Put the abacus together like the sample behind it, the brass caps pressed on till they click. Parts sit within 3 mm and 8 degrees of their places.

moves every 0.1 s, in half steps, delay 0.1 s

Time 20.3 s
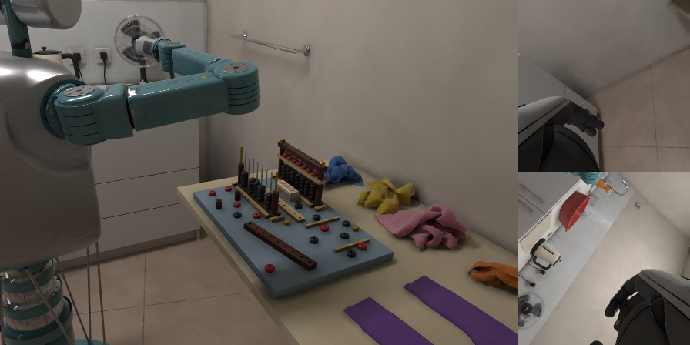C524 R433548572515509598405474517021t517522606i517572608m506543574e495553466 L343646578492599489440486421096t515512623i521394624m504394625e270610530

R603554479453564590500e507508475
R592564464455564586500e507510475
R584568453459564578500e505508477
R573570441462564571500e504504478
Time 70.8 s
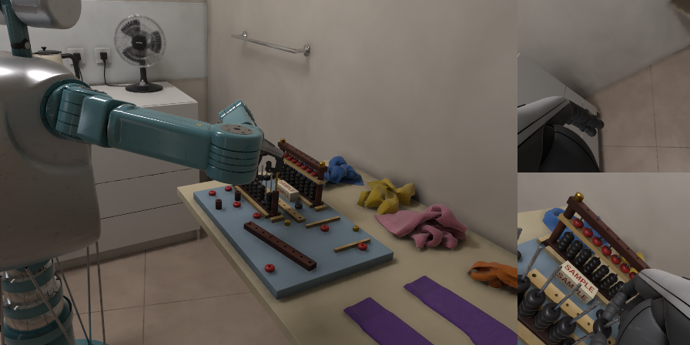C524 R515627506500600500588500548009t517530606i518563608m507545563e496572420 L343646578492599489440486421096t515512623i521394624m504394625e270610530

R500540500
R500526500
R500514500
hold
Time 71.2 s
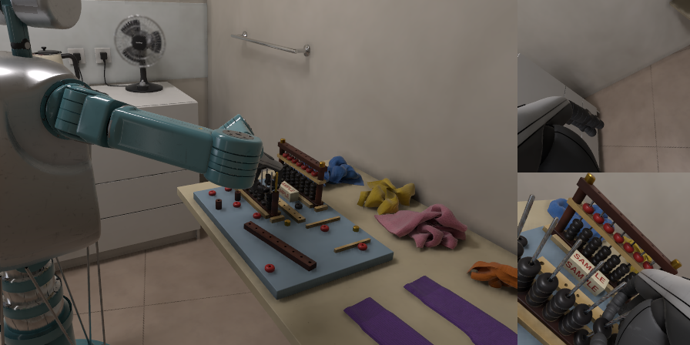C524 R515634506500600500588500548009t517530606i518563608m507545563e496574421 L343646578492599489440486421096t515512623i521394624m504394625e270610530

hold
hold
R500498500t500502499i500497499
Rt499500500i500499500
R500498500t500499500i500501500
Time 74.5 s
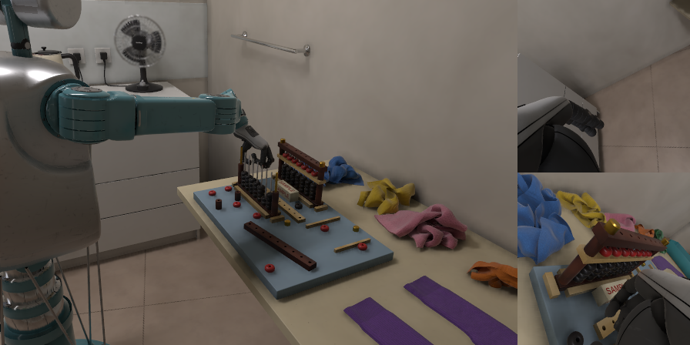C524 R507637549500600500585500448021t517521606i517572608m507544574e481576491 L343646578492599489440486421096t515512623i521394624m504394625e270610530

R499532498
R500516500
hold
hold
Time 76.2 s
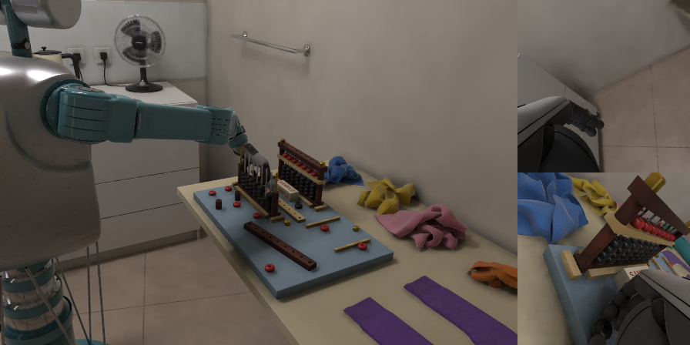C524 R507647549500600500585500448010t517528607i518563608m506544573e479581492 L343646578492599489440486421096t515512623i521394624m504394625e270610530

R502436499t500506498i501493497m500500497
R502414499500498500500m500500497
R502404496500486500500i501494498m500500497e529444475
R501408492500474500500m500500497e535444463
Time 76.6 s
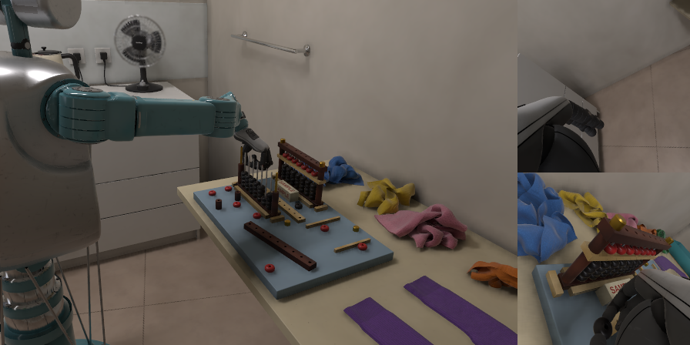C524 R507633549500600500586500450008t517529606i518562607m506544569e482576490 L343646578492599489440486421096t515512623i521394624m504394625e270610530

R503420480500466500500e539452451
R505432472500464500500m500500497
R507444461500464500500
R507456454498464501500m500500497
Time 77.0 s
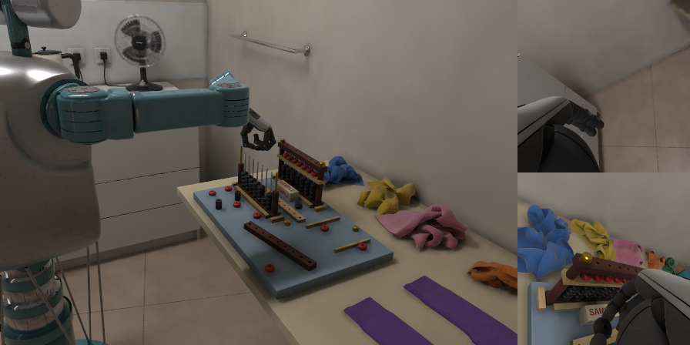C524 R508615543501600501597500475008t517530607i518563608m506544566e492564477 L343646578492599489440486421096t515512623i521394624m504394625e270610530

R509468447498462501500
R511478443500464500500
R511488439500464500500m500501499
R511492439498464501500
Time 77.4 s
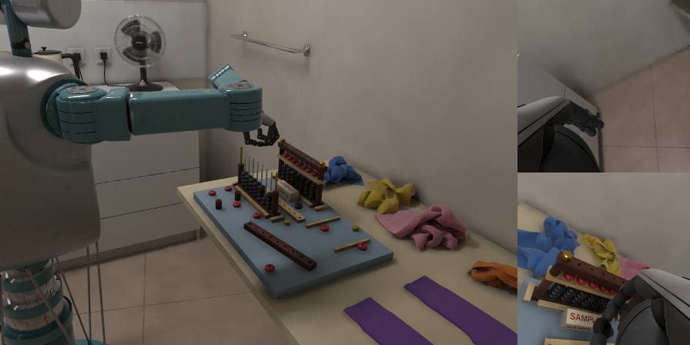C524 R510610533501600500600499499008t517530607i518563608m506544564e497562463 L343646578492599489440486421096t515512623i521394624m504394625e270610530

R511496439498464501500
R511500436501464502500
R512502430501464502500
R512502428500464500500
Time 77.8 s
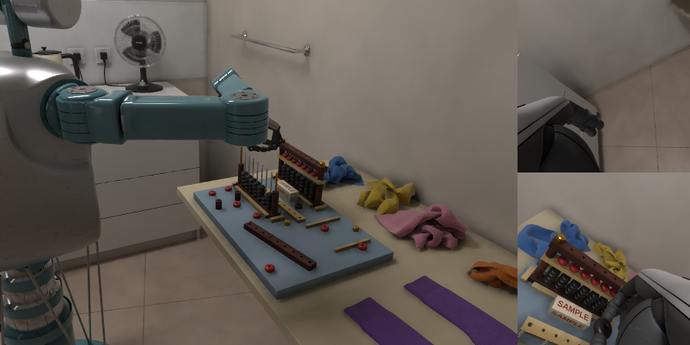C524 R512610518500600501596500529009t517530607i518563608m506545563e500562437 L343646578492599489440486421096t515512623i521394624m504394625e270610530

R511508433500466500500
R510516441500472500500
R506522464498484501500
R502524486498494501500
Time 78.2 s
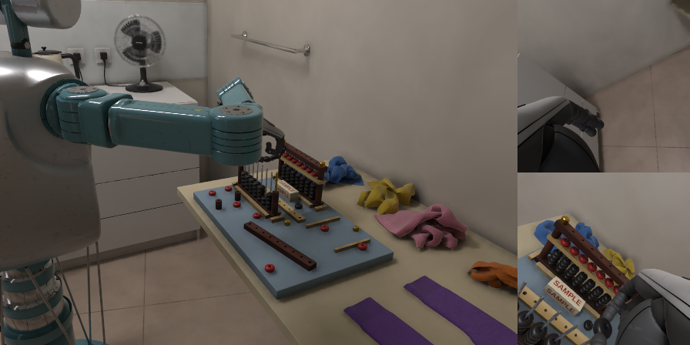C524 R514612506500600501588499547009t517530607i518563608m506545563e497563422 L343646578492599489440486421096t515512623i521394624m504394625e270610530

R500516500
hold
hold
R501506502
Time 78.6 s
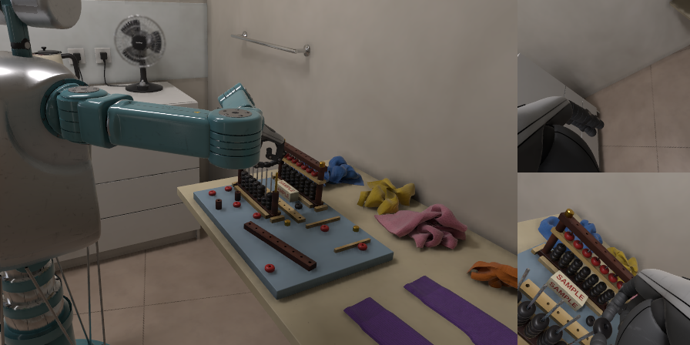C524 R514614506500600500588500548009t517530607i518563608m506545563e496564420 L343646578492599489440486421096t515512623i521394624m504394625e270610530

R501512502
R501520502
R500526500
R500542500e501504502
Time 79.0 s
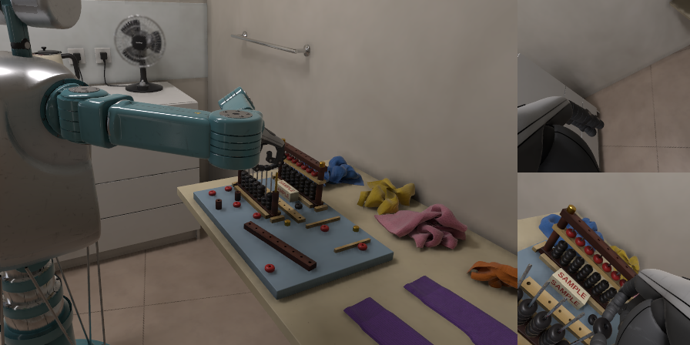C524 R515618506500600500588500548009t517530607i518563608m506545563e496565420 L343646578492599489440486421096t515512623i521394624m504394625e270610530

R500556500e502504506
R500560500e501512509
R500554500
R500540500
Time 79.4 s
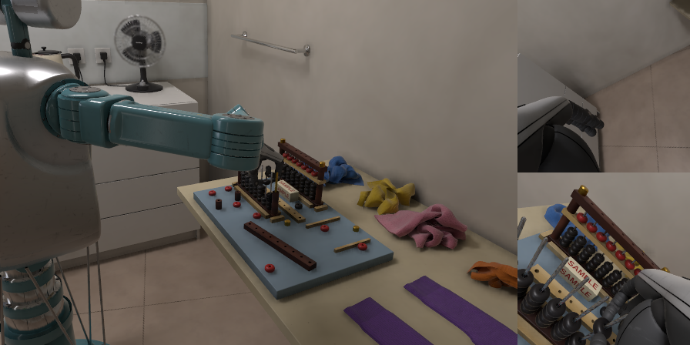C524 R515629506500600500588500548009t517530607i518563608m506545563e497566421 L343646578492599489440486421096t515512623i521394624m504394625e270610530

R500526500
R500512500
R500504500
hold
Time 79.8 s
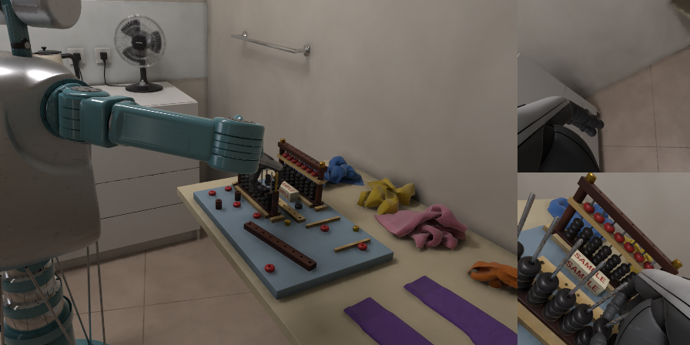C524 R515634506500600500588500548009t517530607i518563608m506545563e497568422 L343646578492599489440486421096t515512623i521394624m504394625e270610530

hold
Rt500502499i500497499
R500498500t500501500i500499500
Rt500499500i500501500
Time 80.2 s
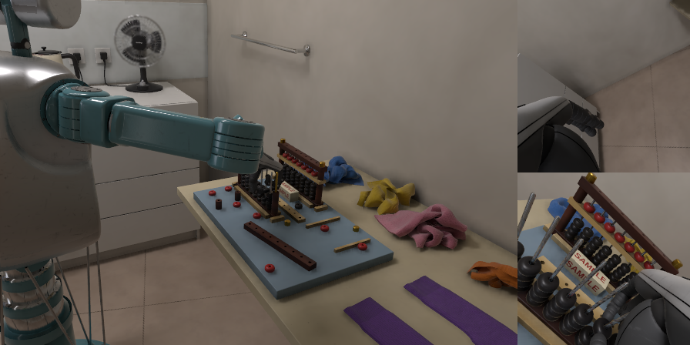C524 R515634506500600500588500548009t517530607i518563608m506545563e497568422 L343646578492599489440486421096t515512623i521394624m504394625e270610530

R500496500t500498500i500501499
R500496500t500497501i500502500
R500492500t500496501i500503500
R500478500t499493501i499507500m500499504
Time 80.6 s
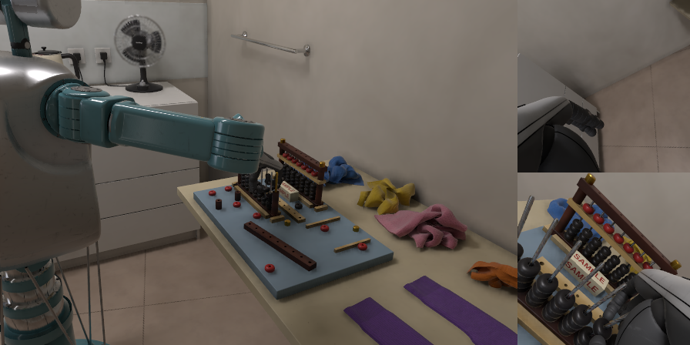C524 R515633506500600500588500548013t517527608i518566608m506545563e497568422 L343646578492599489440486421096t515512623i521394624m504394625e270610530

R500460500t499496500i499505500m500500506
R500440500500506500500t499498498m500500506
R502426499500514500500m500500506
R507430500500524500500m500499505
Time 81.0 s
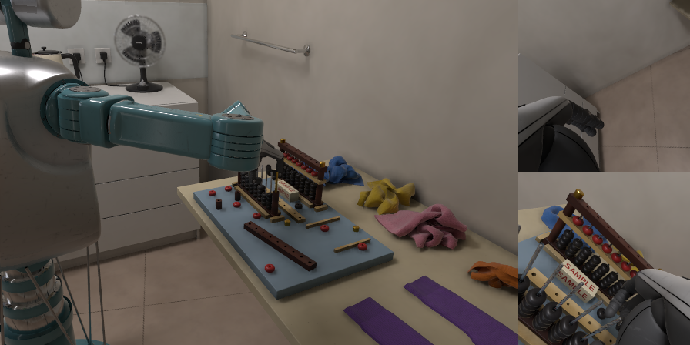C524 R515621506500600500590500544019t516523606i517571608m506544570e497565421 L343646578492599489440486421096t515512623i521394624m504394625e270610530

R514444502500532500500
R525464507500538500500m500500502
R535480507500540500500m500500501e509488537
R539498507500538500500
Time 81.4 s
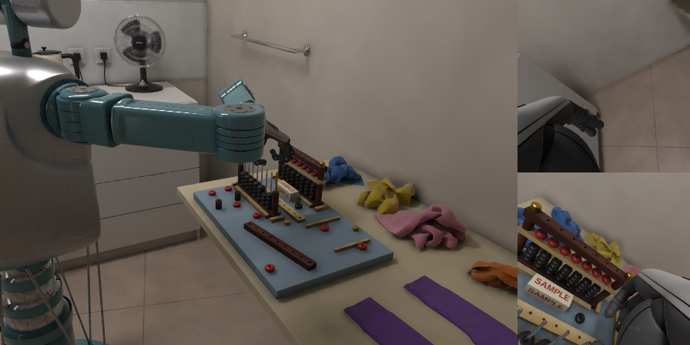C524 R519613507500600501597500523019t516523606i517571608m506543573e498563426 L343646578492599489440486421096t515512623i521394624m504394625e270610530

R539510507500538500500
R536520506500538500500
R533524506499538498500
R531526505499538498500
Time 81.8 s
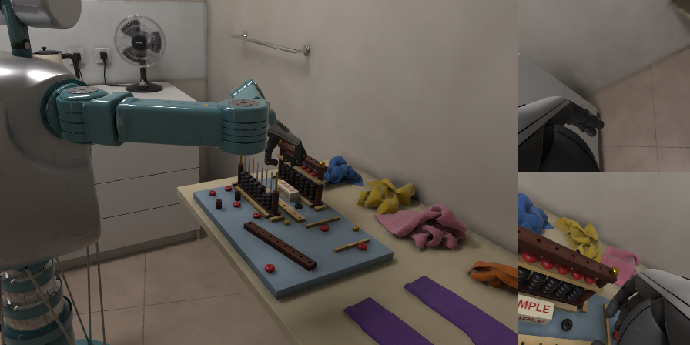C524 R527615508500600501600500494019t516523606i517571608m506543574e499563434 L343646578492599489440486421096t515512623i521394624m504394625e270610530

R531528505500538500500
R530530504500538500500
R528532505500538500500
R525536504499538498500e497510548
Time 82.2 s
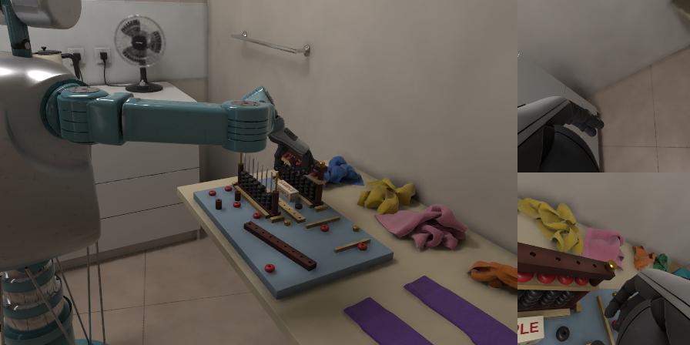C524 R533621509500600500594500467019t516523606i517571608m506543574e500566443 L343646578492599489440486421096t515512623i521394624m504394625e270610530

R521540505499538498500
R517546503500538500500
R513552501500536500500
R508558501500526500500
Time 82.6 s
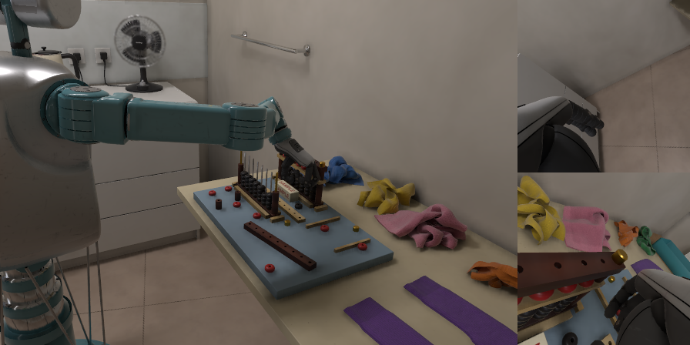C524 R537630510500600500581500442019t516523606i517571608m506543574e499569453 L343646578492599489440486421096t515512623i521394624m504394625e270610530

R503562500500514500500
R500550500
R500534500
R500516500
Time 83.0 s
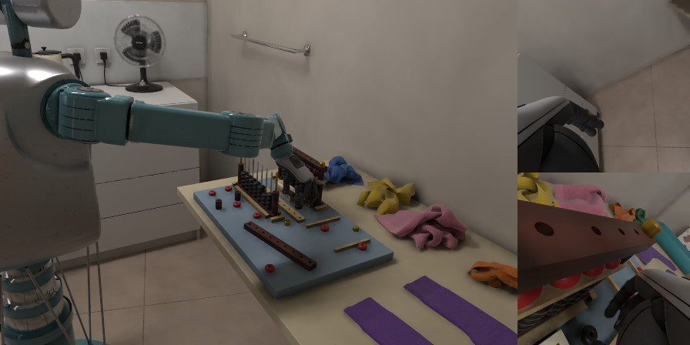C524 R538641510500600500575500434019t516523606i517571608m506543574e497575459 L343646578492599489440486421096t515512623i521394624m504394625e270610530

R500506500
hold
hold
R501498502505492504500t501502500i501498499
R503498500507482507500
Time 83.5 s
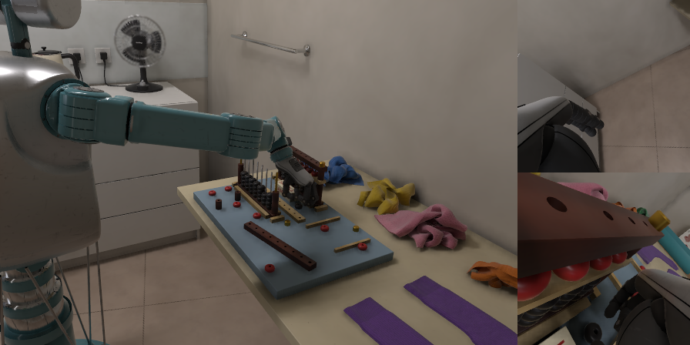C524 R538643510500600500575500434019t516523606i517571608m506543574e497576459 L343646578492599489440486421096t515512623i521394624m504394625e270610530

Ri500498500
Rt500501500i500499500
Rt500503499i500497499m500500498
Rt500500501i500501500m500500501
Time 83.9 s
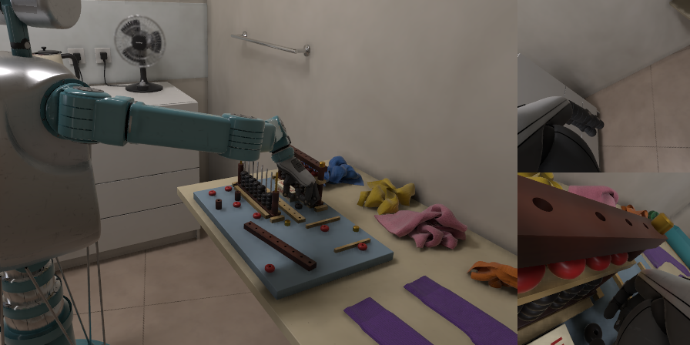C524 R538643510496600503580505441016t517525606i517568608m506543574e498576456 L343646578492599489440486421096t515512623i521394624m504394625e270610530

Ri500501500m500500501
R500504500t500499501
R500516500
R500522500501498502500
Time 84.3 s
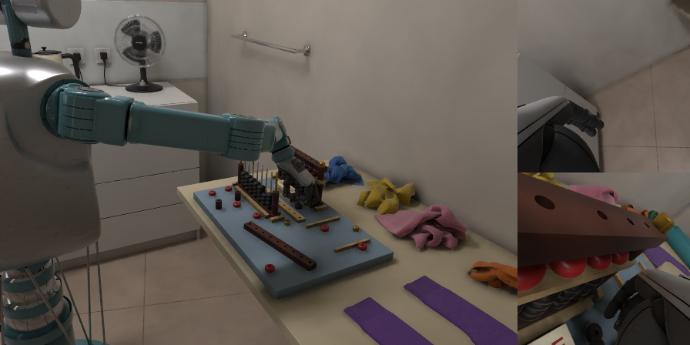C524 R538643510497600503580505441016t517525607i517569607m506543574e498576456 L343646578492599489440486421096t515512623i521394624m504394625e270610530

R500522500
R500516500500500500500e499500506
hold
hold
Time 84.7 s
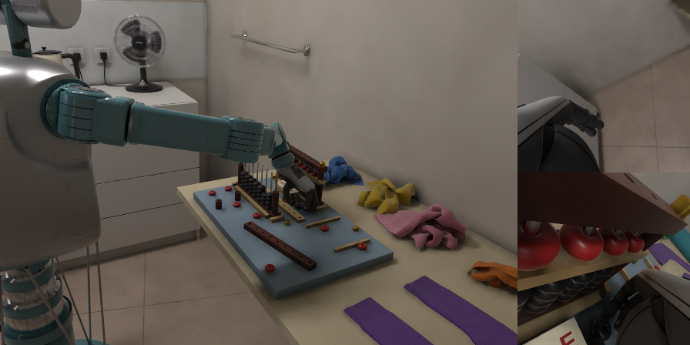C524 R538647510496600503581505441016t517525607i517569607m506543574e497577457 L343646578492599489440486421096t515512623i521394624m504394625e270610530

hold
Rt500503500i500498501
Rt500505500i500495501
Ri500495500
Ri500495500
Rt500499500i500499500
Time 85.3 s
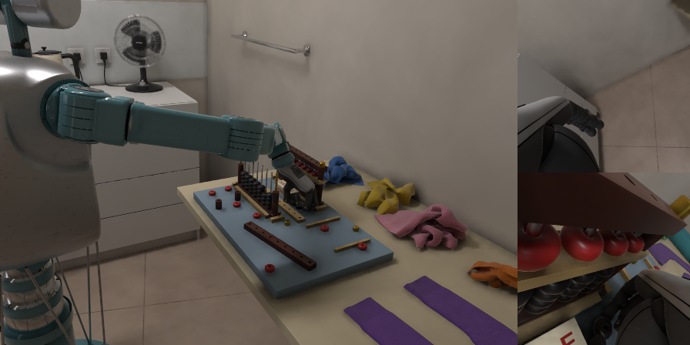C524 R538647510496600503581505441010t517529607i517566608m506543574e497577457 L343646578492599489440486421096t515512623i521394624m504394625e270610530

Rt500499499i500498499m500500499
Rt500502498i501496498m500500497
Rt500504498i501494497
R500498500i501495498m500500497
R500484500t501505498i501494498m500500497
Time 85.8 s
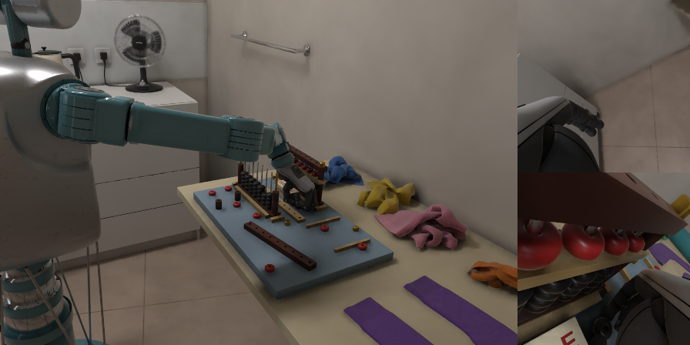C524 R538647510496600503581505441009t517529606i518563607m506543572e497577457 L343646578492599489440486421096t515512623i521394624m504394625e270610530

R500466500m500500497
R500438500t501505498m500500497
R500416500500498500500m500500497
R497416500500490500500m500500497
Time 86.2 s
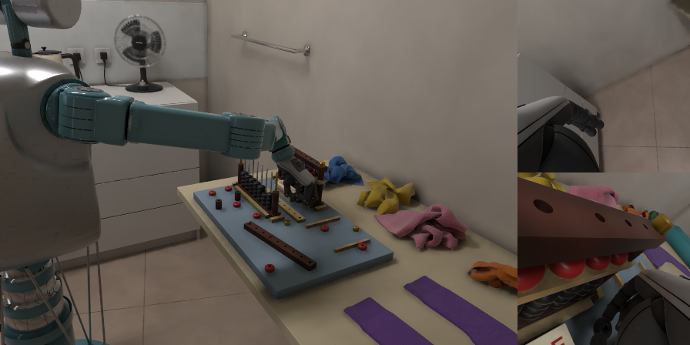C524 R538640510496600503581505441008t518530606i518563607m506543569e498574455 L343646578492599489440486421096t515512623i521394624m504394625e270610530

R494428499500482500500
R490446497498472501500m500500497
R485460496498466501500e505476465
R479470498500464500500e503480463
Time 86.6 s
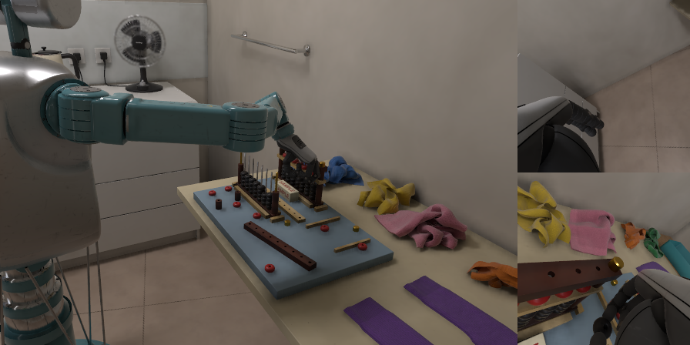C524 R537625510496600503587505452008t518530606i518563608m506543565e499568450 L343646578492599489440486421096t515512623i521394624m504394625e270610530

R476476497500464500500m500501499e501486460
R475478496500464500500
R477480495500464500500
R475482496501464502500
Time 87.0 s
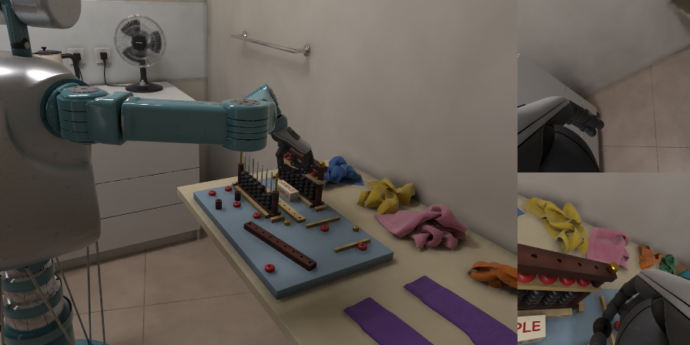C524 R531619509496600501598505480008t518530606i518563608m506544563e500564439 L343646578492599489440486421096t515512623i521394624m504394625e270610530

R475484496501464502500
R472486495500464500500
R472486495500464500500
R472486495500464500500
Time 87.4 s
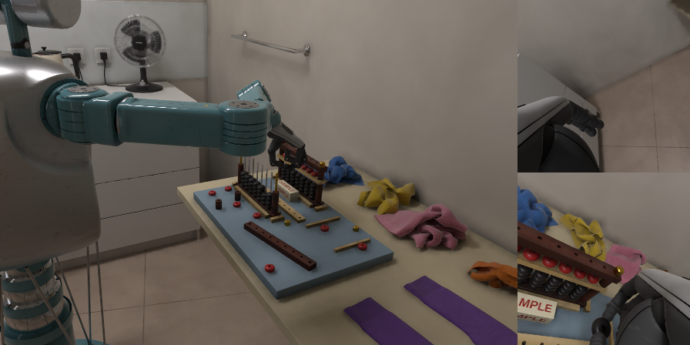C524 R526616508495600500600505503008t518530606i518563608m506544563e499564433 L343646578492599489440486421096t515512623i521394624m504394625e270610530

R472486495500464500500
R469484495498464501500
R467486494500466503500
R467492494501468502500
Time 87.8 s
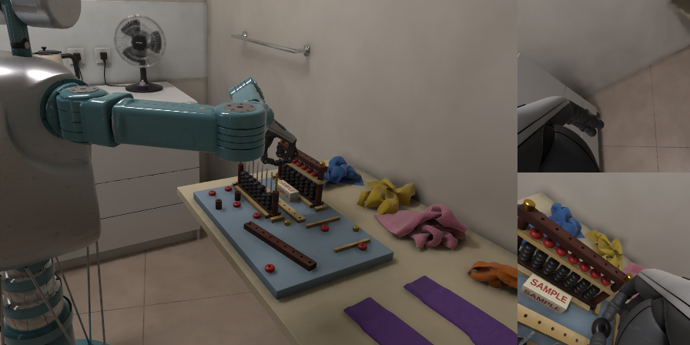C524 R520612507496600498595505529008t518530606i518563608m506544563e498563426 L343646578492599489440486421096t515512623i521394624m504394625e270610530

R471500494500470500500
R482512495500482500500
R494520499
R500516500
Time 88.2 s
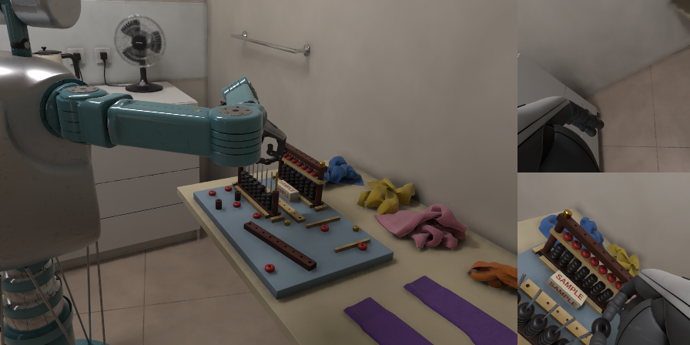C524 R514612506496600498588505548008t518530606i518563608m506544563e497563421 L343646578492599489440486421096t515512623i521394624m504394625e270610530

hold
hold
R501506502
R503512500
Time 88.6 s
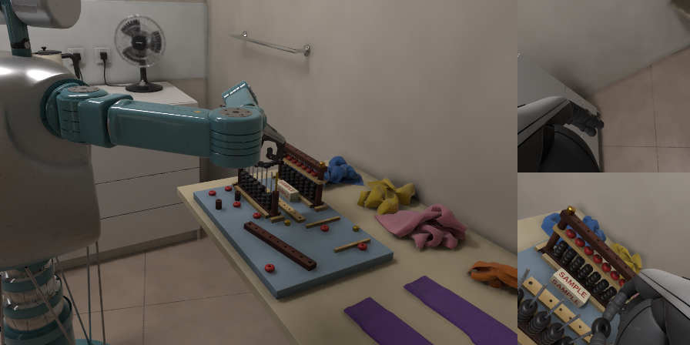C524 R514614506495600498588505548008t518530606i518563608m506544563e497564421 L343646578492599489440486421096t515512623i521394624m504394625e270610530

R503518500
R502526499
R500544500
R502562499e501508502
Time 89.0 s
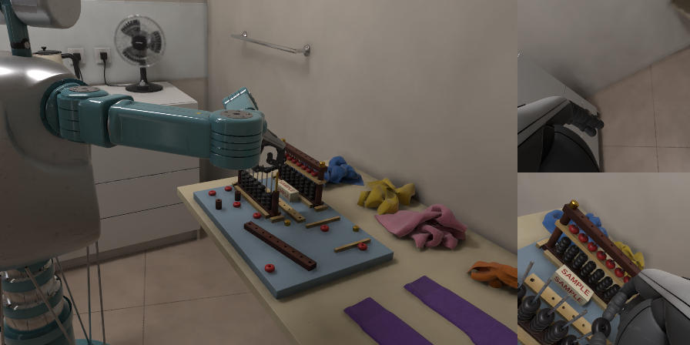C524 R515619506495600498588505548008t518530606i518563608m506544563e497565421 L343646578492599489440486421096t515512623i521394624m504394625e270610530

R502568499
R502558499
R500546500
R503530500
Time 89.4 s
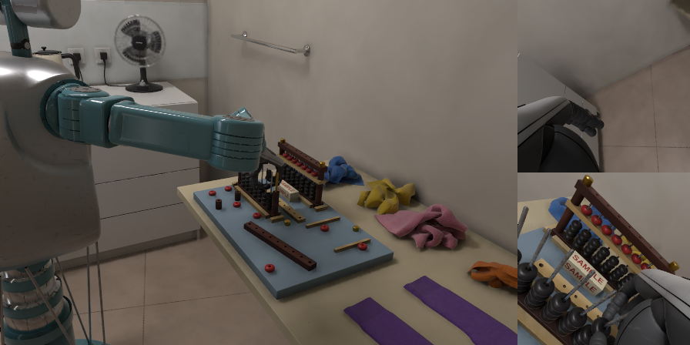C524 R515632506495600498588505548008t518530606i518563608m506544563e497567422 L343646578492599489440486421096t515512623i521394624m504394625e270610530

R502514499
R502506499
hold
hold
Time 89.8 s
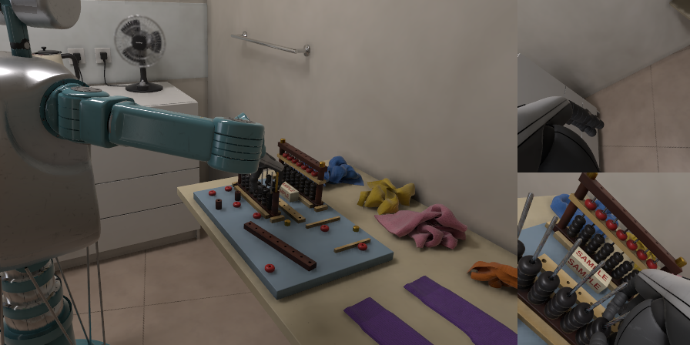C524 R515634506495600498588505548008t518530606i518563608m506544563e497568423 L343646578492599489440486421096t515512623i521394624m504394625e270610530

hold
Rt499502499i500497499
R502502499t501500500i500499500
Rt500499500i500501500
R503500500t500498500i500502500
R501498502t499497500i500502500
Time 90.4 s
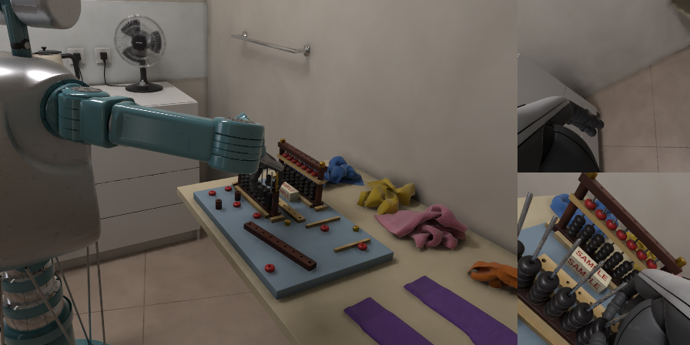C524 R515634506495600498588505548009t519530606i518564608m506544563e497568423 L343646578492599489440486421096t515512623i521394624m504394625e270610530

R501492502t500497500i500503500
R500478500t499493501i499507500m500499504
R499458498500498500500t499494501m500499507
R500430500501494502500m500499507
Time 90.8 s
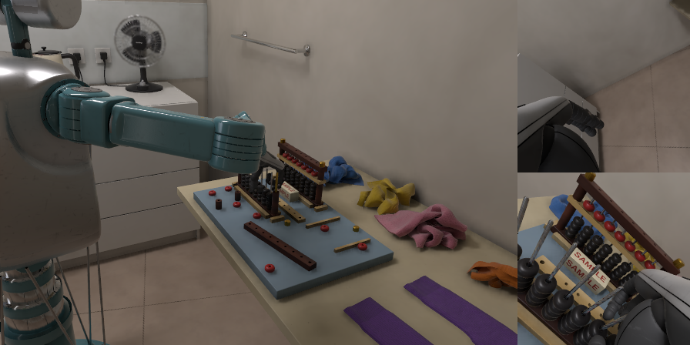C524 R515632506495600498588505548015t518526606i517568608m506544564e497568422 L343646578492599489440486421096t515512623i521394624m504394625e270610530

R507410495504490502500t499499500m500500506
R527408483508482504500m500500504
R551424469509474506500m500500503
R572462456513468508500
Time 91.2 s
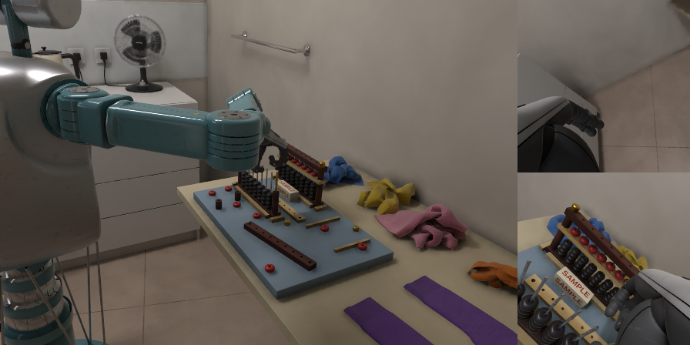C524 R518613503493600501582505557021t517522607i517572608m506543573e494563414 L343646578492599489440486421096t515512623i521394624m504394625e270610530

R583504451513466508500
R578548455515466507500
R561580464515468507500
R538600478512472504500
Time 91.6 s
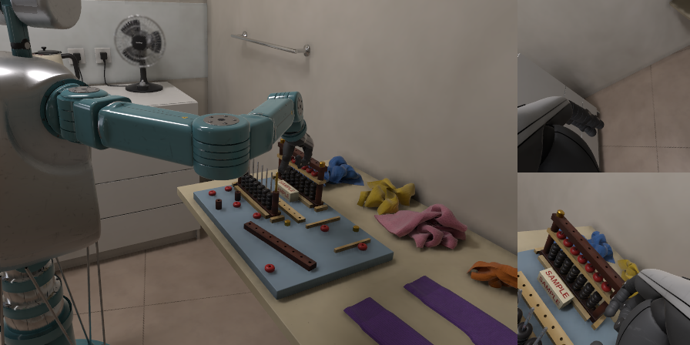C524 R533614495487599507568504573020t517522607i517572608m506543574e492564408 L343646578492599489440486421096t515512623i521394624m504394625e270610530

R517604490510478503500
R505594497
R500578500
R498556501e506506515
